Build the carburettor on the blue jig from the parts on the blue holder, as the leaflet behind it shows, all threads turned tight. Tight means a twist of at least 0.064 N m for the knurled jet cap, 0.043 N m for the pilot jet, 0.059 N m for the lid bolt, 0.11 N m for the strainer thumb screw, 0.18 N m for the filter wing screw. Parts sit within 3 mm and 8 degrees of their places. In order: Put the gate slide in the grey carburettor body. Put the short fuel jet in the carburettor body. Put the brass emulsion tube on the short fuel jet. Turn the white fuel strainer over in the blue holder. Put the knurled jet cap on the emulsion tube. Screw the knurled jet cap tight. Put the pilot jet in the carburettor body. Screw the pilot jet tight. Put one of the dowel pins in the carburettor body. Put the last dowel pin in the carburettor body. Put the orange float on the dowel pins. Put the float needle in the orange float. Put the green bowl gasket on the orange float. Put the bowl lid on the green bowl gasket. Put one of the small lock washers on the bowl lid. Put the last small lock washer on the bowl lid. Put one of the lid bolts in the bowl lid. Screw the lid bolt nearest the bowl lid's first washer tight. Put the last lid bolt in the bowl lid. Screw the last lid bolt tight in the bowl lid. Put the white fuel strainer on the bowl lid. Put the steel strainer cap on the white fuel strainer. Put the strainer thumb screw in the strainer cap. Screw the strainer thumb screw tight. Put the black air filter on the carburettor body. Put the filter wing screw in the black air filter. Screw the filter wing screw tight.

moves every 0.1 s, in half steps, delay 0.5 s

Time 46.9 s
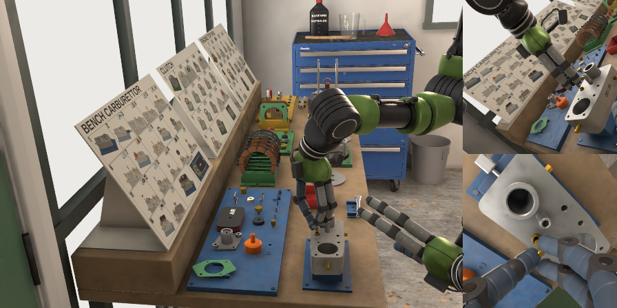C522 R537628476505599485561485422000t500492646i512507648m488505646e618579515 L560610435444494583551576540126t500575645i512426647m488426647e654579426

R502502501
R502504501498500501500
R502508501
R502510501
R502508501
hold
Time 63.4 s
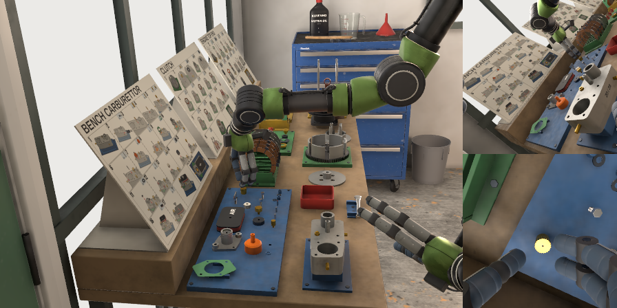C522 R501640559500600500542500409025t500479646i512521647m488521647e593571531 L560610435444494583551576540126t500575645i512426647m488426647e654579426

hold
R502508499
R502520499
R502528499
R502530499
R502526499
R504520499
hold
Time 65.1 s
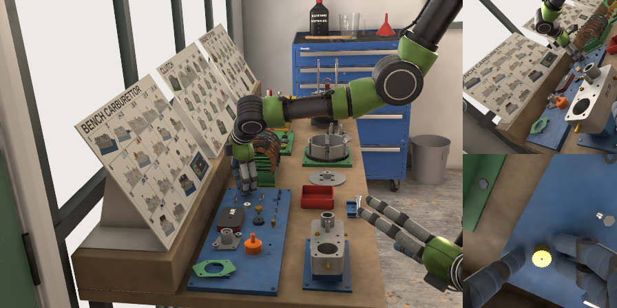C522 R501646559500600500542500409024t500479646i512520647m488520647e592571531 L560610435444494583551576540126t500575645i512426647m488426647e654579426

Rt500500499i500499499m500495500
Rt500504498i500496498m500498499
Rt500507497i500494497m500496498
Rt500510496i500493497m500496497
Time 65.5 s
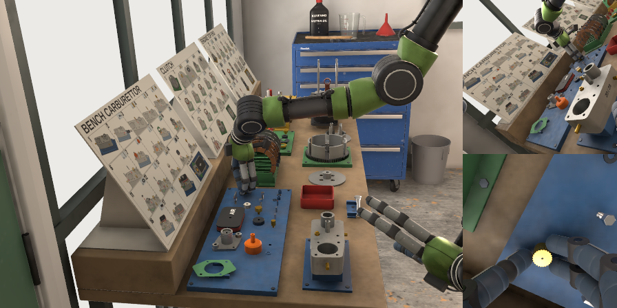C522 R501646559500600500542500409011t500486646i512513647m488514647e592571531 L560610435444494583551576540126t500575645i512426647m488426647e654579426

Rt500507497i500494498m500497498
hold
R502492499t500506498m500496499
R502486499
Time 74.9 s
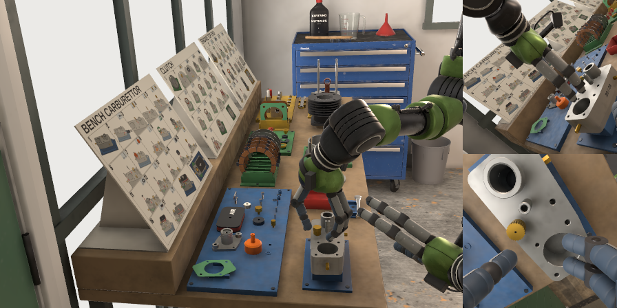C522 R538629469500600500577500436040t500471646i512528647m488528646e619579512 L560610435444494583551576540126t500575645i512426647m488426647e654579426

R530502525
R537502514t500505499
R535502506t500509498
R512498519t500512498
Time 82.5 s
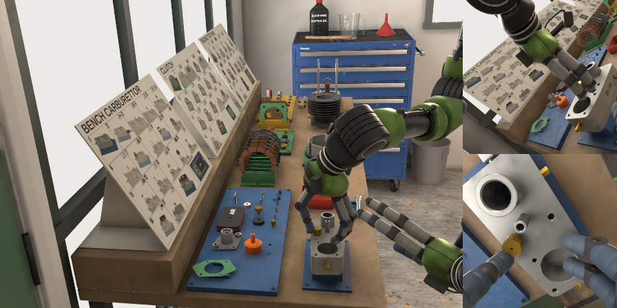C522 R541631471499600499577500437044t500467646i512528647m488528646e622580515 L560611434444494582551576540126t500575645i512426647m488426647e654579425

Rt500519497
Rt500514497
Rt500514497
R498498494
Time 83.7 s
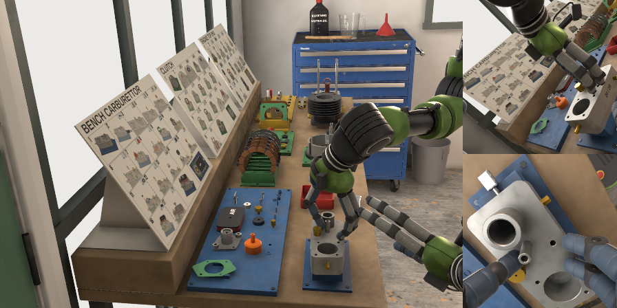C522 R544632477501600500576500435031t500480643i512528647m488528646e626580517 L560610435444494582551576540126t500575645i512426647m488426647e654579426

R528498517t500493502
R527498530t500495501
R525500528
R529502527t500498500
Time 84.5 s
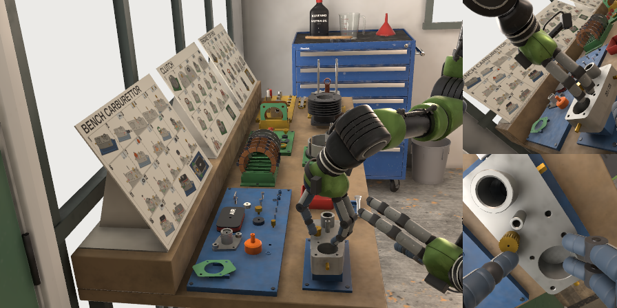C522 R541631470499600499577500437039t500472646i512528647m488528646e622580514 L560610434444494582551576540126t500575645i512426647m488426647e654579426

R472498554t500505498
R459502518t500506498
R466500462t500503499
R494506437t500501500
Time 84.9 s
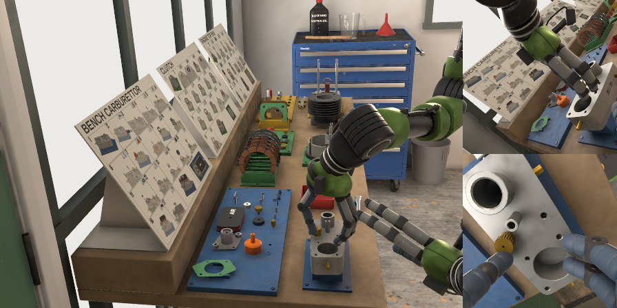C522 R542631469498600498579500438045t500466646i512528647m488528646e624580516 L559611434444494582551576540126t500575645i512426647m488426647e654579426

R516506454t500500501
R523504485
R525500516
R530498531
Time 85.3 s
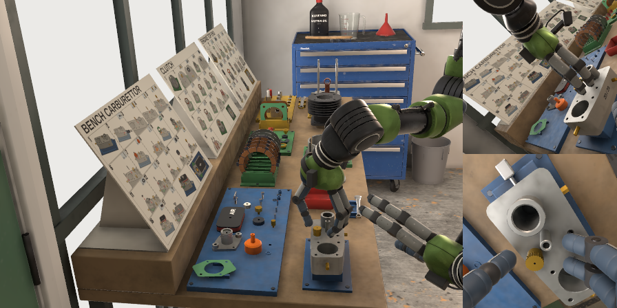C522 R539631477500600499577500436040t500471645i512528647m488528646e623580516 L561610436444494583550577540126t500575645i512426647m488426647e654578426

R529498529
R530502525
R537502519
R539502520t500503499
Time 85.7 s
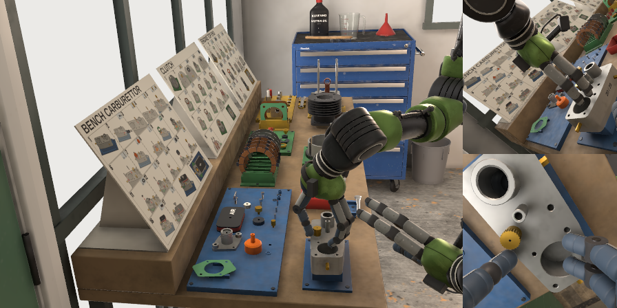C522 R539632469500600500577500436040t500471645i512528647m488528646e620579513 L560611434444494583551576540126t500575645i512426647m488426647e654579425

R522500541t500505499
R502498566t500508498
R497498570t500510498
Rt500512498
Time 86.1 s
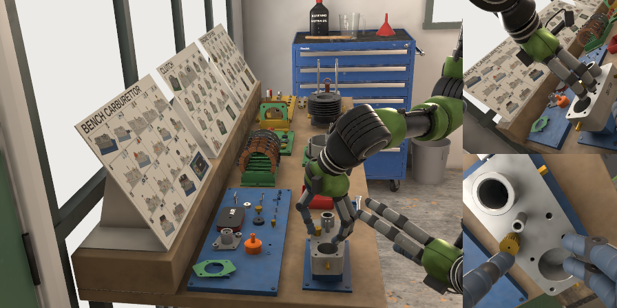C522 R541631470499600498578500437043t500468646i512528647m488528646e623580515 L559611434444494582551576540126t500575645i512426647m488426647e654579425

Rt500503500
R492500500t500499501
Rt500497501
hold
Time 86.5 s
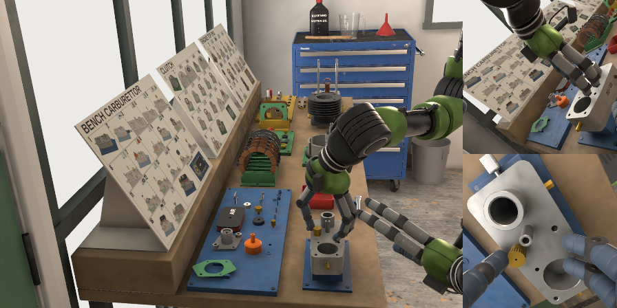C522 R542631476500600500578500437044t500467646i512528647m488528646e625580517 L560610435444494583551576540126t500575645i512426647m488426647e654578426

hold
Rt500499500
R506498505
R505498503
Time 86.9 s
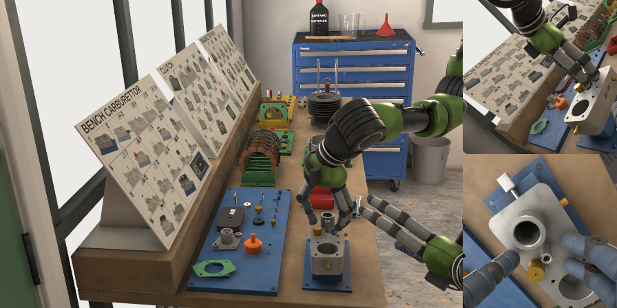C522 R542631479500600500577500436038t500473645i512528647m488528646e625580518 L560610435444494583551576540126t500575645i512426647m488426647e654579426

hold
hold
hold
hold
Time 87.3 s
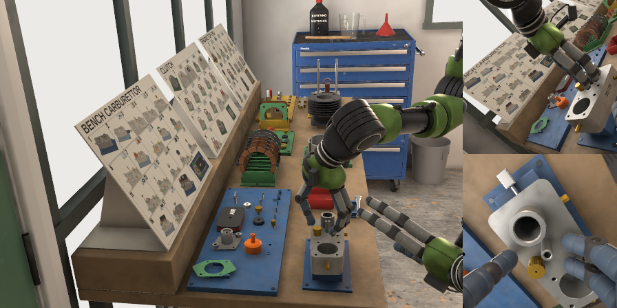C522 R541631479500600500577500436040t500471646i512528647m488528646e625580518 L560610435444494583551576540126t500575645i512426647m488426647e654579425

hold
R479498483
R458498462
R471500442
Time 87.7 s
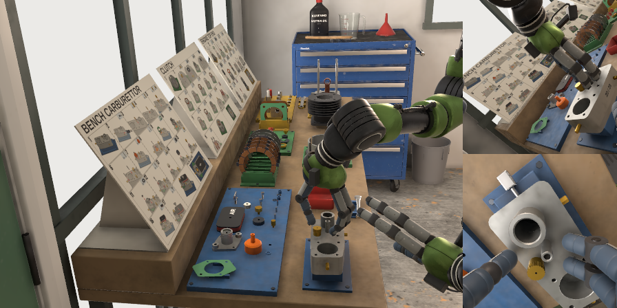C522 R542631479500600500577500436040t500471646i512528647m488528646e625580518 L560610435444494583551576540126t500575645i512426647m488426647e654579425

R503504437
R523504458
R528502490
R528500517
R527500530
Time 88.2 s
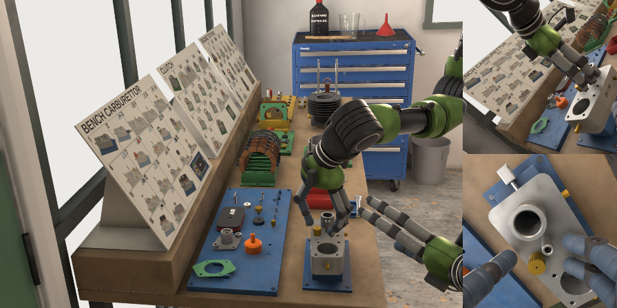C522 R539631477500600500577500436040t500471646i512528647m488528646e623580516 L560610435444494582551576540126t500575645i512426647m488426647e654579425

R527500530
R531502527
R540502522t500503499
R542502521
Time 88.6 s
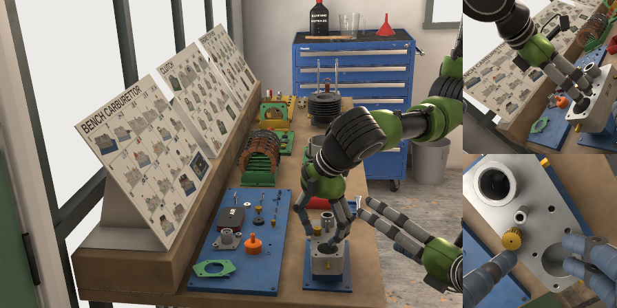C522 R540631470500600500577500436040t500471646i512528647m488528646e620579513 L560610435444494583551576540126t500575645i512426647m488426647e654579426

R525500543t500507499
R499498563t500511498
R475500549t500514498
R448494499t500513498
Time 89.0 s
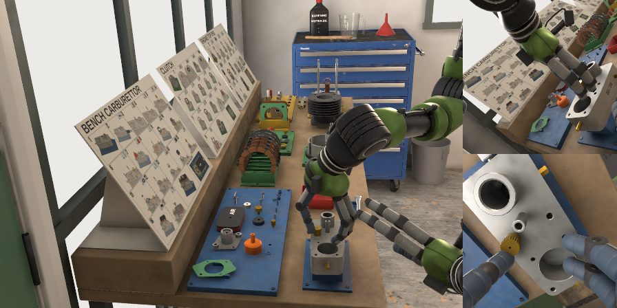C522 R541631470499600499578500437043t500468646i512528647m488528646e623580515 L559611434444494582551576540126t500575645i512426647m488426647e654579425

R462500455t500501500
R492506438t500497501
R516508456t500495501
R526504488
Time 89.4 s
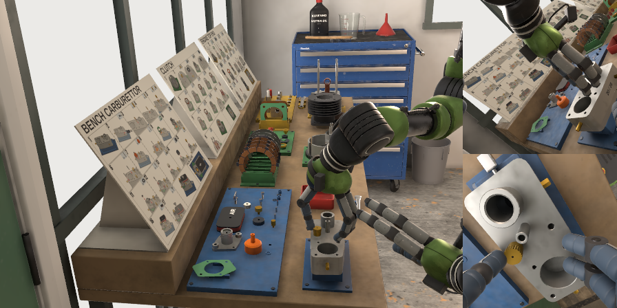C522 R543631475500600500578500438046t500465646i512528647m488528646e626581518 L560610435444494583551576540126t500575645i512426647m488426647e654578426

R528500517
R530498531
R527498530
R531502527
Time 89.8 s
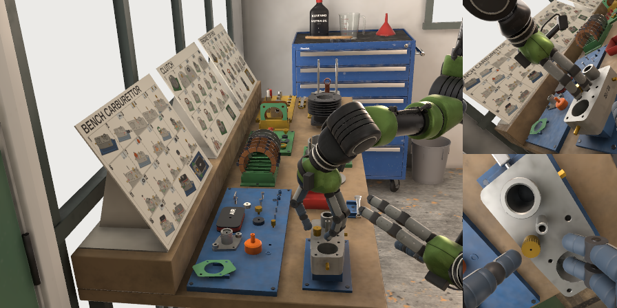C522 R538631472500600500577500436037t500474645i512528647m488528646e620579513 L560610435444494583551576540126t500575645i512426647m488426647e654579426

R539502520t500504499
R541502519t500506499
R519498530t500512498
R492494544t500502499i500496500m500496500
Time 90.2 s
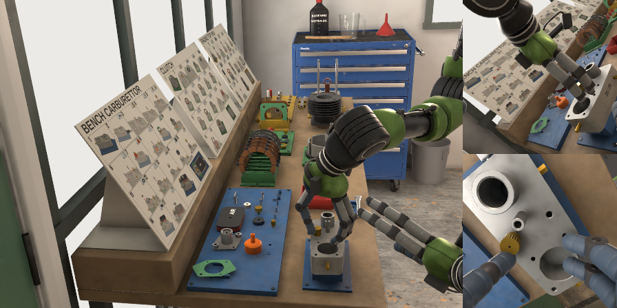C522 R541631470499600499577500436042t500469646i512528647m488528646e622580514 L560610435444494582551576540126t500575645i512426647m488426647e654579426

R476488538t500497499i500495500
R476486526500504500500i500495500m500496500
R482488509500514500500i500495500m500496500
R487492499500528500500t500502500i500499500m500501500
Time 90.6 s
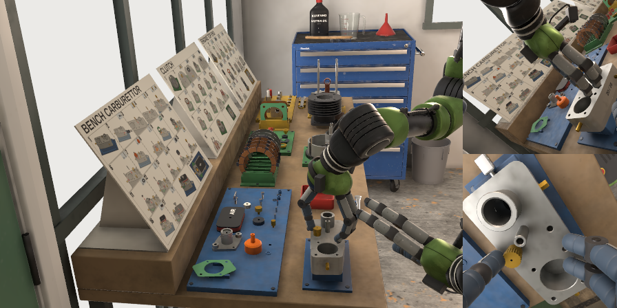C522 R543631473499600500577500437051t500460646i512528647m488528646e625580517 L560611435444494583551576540126t500575645i512426647m488426647e654579426

R487496498500540500500t500509499i500496499m500497499
R488498495500546500500t500503500i500498500m500497500
R486498494500546500500t500509500
R488500493502544499500t500511501
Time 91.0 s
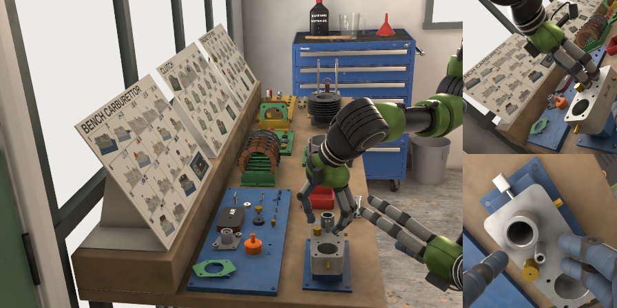C522 R543630479500600500576500436045t500462645i512524647m488525646e626580518 L561610435444494583551576540126t500575645i512426647m488426647e654579426

R491504496502532499500
R496510499t500505499i500495499m500495499
R500514500500508500500t500512495i500488496m500488496
R501512502t500502500i500501500m500501500
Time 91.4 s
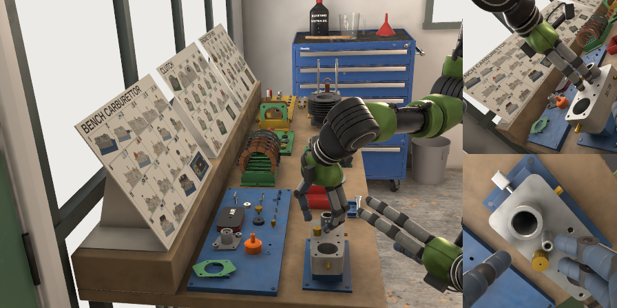C522 R540629478500600499564500423038t500466645i512521646m488522646e621580515 L560610435444494583551576540126t500575645i512426647m488426647e654579425

hold
Rm500507502
hold
Rt500504500i500496500m500497500
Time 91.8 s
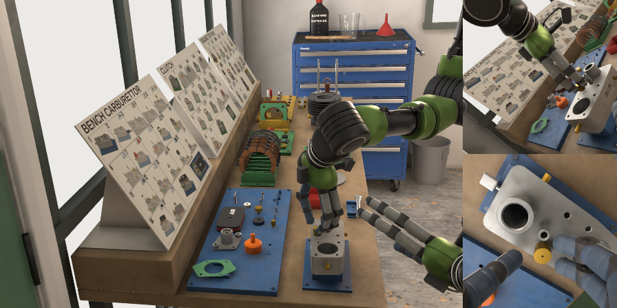C522 R538630477500600500548500412026t500476646i512520647m488520646e617579512 L560610435444494582551576540126t500575645i512426647m488426647e654579426

Rt500505500m500496500
Rt500505500
Rt500505500i500496500m500496500
Rt500505500i500496500m500496500
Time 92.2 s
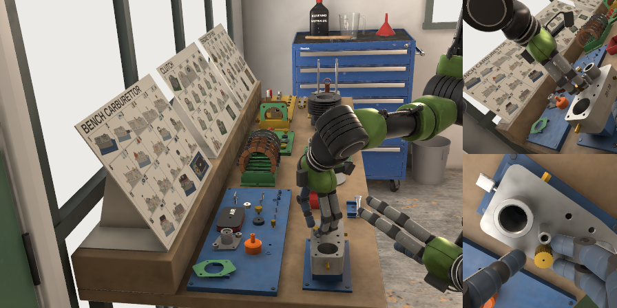C522 R538632478500600500547500412024t500478645i512520646m488520646e617579512 L560610435444494583551576540126t500575645i512426647m488426647e654579426

Rt500505500i500496500
Rt500505500i500496500m500496500
Rt500503500i500496500m500501500
Rt500499500i500496500
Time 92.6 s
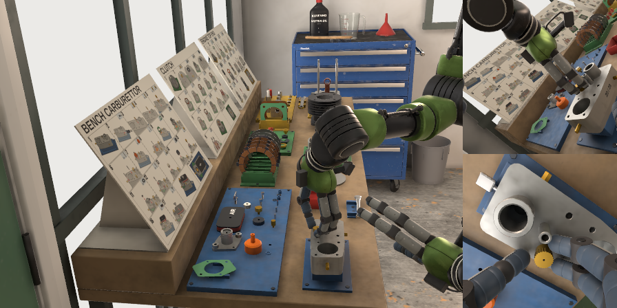C522 R538632478500600500547500412016t500483645i512516646m488517646e617579512 L560610435444494583551576540126t500575645i512426647m488426647e654579426

Ri500498500
Rt500510496i500495498m500492498
Rt500519491i500488494m500486495
R502498501500502500500t500519491i500487494m500486495
R502498499500512500500t500516492
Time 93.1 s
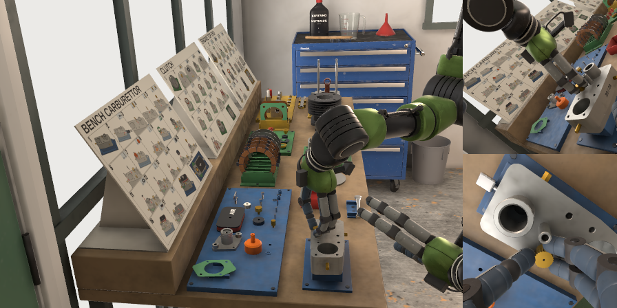C522 R538632478500600500547500412009t500487646i512511647m488516647e617579512 L560610435444494583551576540126t500575645i512426647m488426647e654579425

R504498499500524500500m500487495
R504498499500532500500t500516492m500486495
R504498499500536500500t500518491m500485494
R504498501500538500500t500520490i500488494m500483493
R504498501500538500500t500521488i500486493m500482492
R502498499500528500500
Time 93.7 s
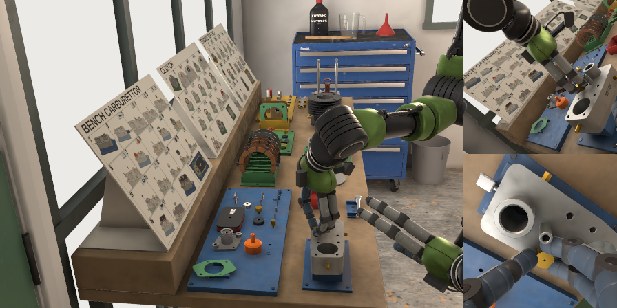C522 R538632478500600500546500411004t500490645i512509646m488514646e617579512 L560610435444494583551576540126t500575645i512426647m488426647e654579426

Rt500521489i500487494
R502496499
hold
hold
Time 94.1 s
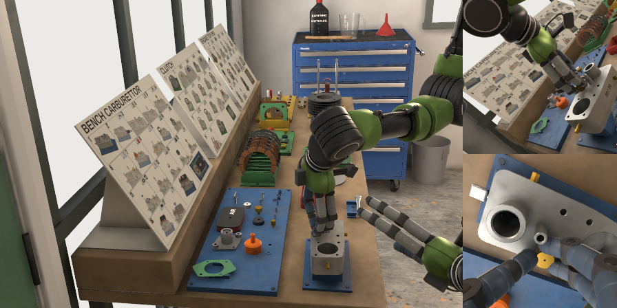C522 R538632478500600500530500404003t500490645i512507645m488514646e614578510 L560610435444494583551576540126t500575645i512426647m488426647e654579426

Rt500516492i500492496m500485494
Rt500505498i500497499m500495498
Rt500499500i500501500m500501500
Rt500498500i500502500m500502500
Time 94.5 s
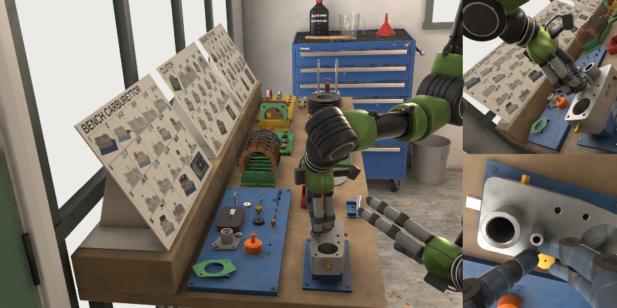C522 R538632478500600500518500402002t500491644i512506645m488514646e613577509 L560610435444494583551576540126t500575645i512426647m488426647e654579426

Rt500497500i500503500m500503500
Rt500497500i500504500m500504500
Rt500491500i500512501m500508500
Ri500514501m500505500
Ri500514501m500501500
R502500501i500505500
Ri500500501
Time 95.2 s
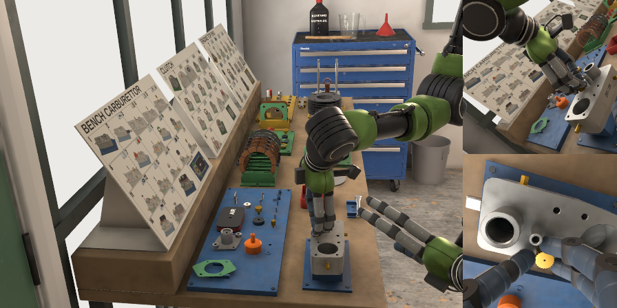C522 R538632478500600500518500402009t500487645i512509645m488517646e612577509 L560610435444494583551576540126t500575645i512426647m488426647e654579426

R502492501i500497500
R502486501i500498500
R502480501t500500501
R502482499
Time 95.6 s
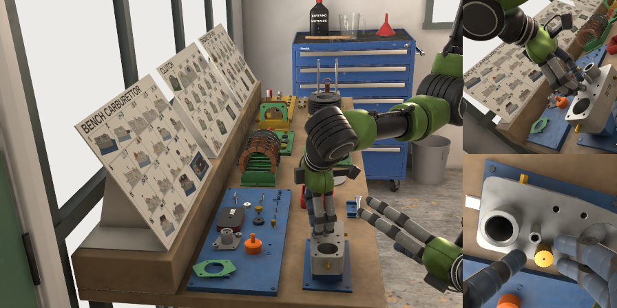C522 R538632478500600500518500402026t500479645i512523646m488521647e612577509 L560610435444494583551576540126t500575645i512426647m488426647e654579426

R502488499500490500500
R502494499500478500500
R502498501500468500500
R501502502500462500500
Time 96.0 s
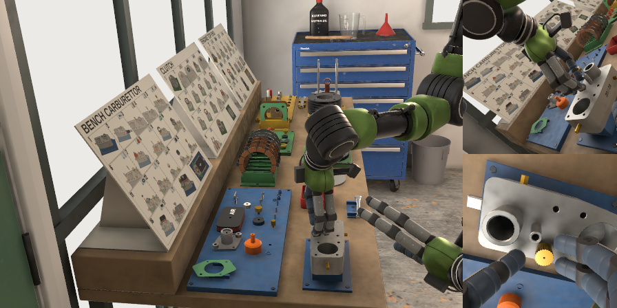C522 R538630478500600500518500402025t500479645i512521647m488520646e612577509 L560610435444494583551576540126t500575645i512426647m488426647e654579426

R501502502500462500500
R501504502500462500500
R501508502
R502512501501484502500
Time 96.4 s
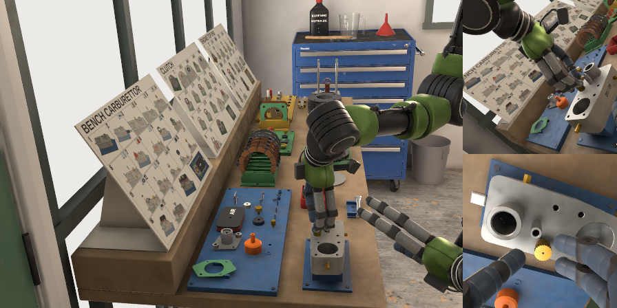C522 R538629477500600500524500403025t500478646i512521647m488520646e613577509 L560610435444494583551576540126t500575645i512426647m488426647e654579426

R502512499
R502512499
hold
hold
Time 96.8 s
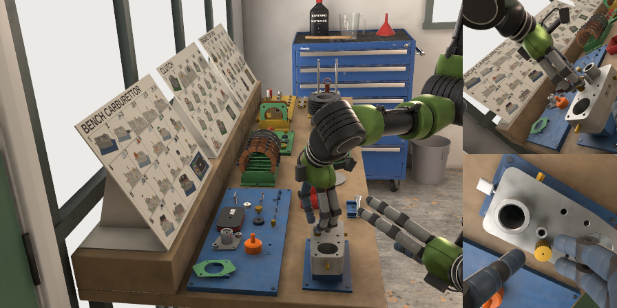C522 R538629477501600500543500410025t500478646i512521647m488520646e615578511 L560610435444494583551576540126t500575645i512426647m488426647e654579426

hold
Rt500505500i500496500m500496500
Rt500506500i500495500m500495500
Rt500506500
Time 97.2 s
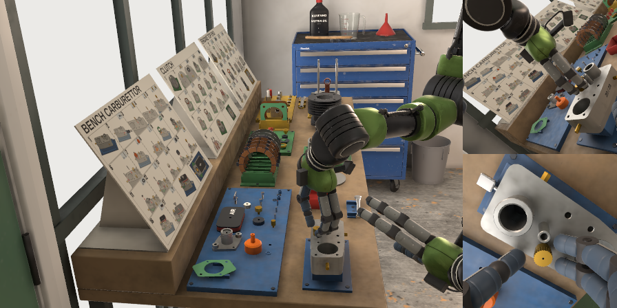C522 R538631477500600500547500412025t500478646i512521647m488520646e617579512 L560610435444494583551576540126t500575645i512426647m488426647e654579425

Rt500506500i500495500m500495500
Rt500506500i500495500m500495500
Rt500506500i500495500m500495500
Rt500501499i500495500m500499500
Ri500495500
